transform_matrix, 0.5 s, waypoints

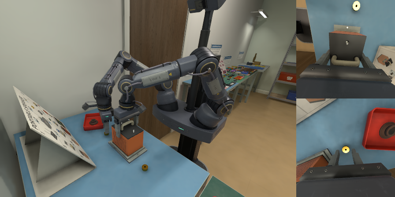R 558 -182 41, 0 0 -100, -34 -94 0, 39. L 531 -32 102, 0 0 -100, 100 -1 0, 89. Base. Camera 859 395 499, -67 -63 -40, -70 71 6
right matrix: 0.941 -0.338 -0.001 0.558 -0.338 -0.941 0.004 -0.182 -0.002 -0.003 -1.000 0.041; gripper: 0.039
left matrix: 0.007 1.000 0.004 0.531 1.000 -0.007 0.002 -0.032 0.002 0.004 -1.000 0.102; gripper: 0.089
base: 0.000 0.000 0.000

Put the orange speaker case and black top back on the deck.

right matrix: 0.941 -0.338 -0.001 0.557 -0.338 -0.941 0.004 -0.182 -0.002 -0.003 -1.000 0.015
left matrix: 0.008 1.000 0.003 0.530 1.000 -0.008 0.002 -0.033 0.002 0.003 -1.000 0.102; gripper: 0.110
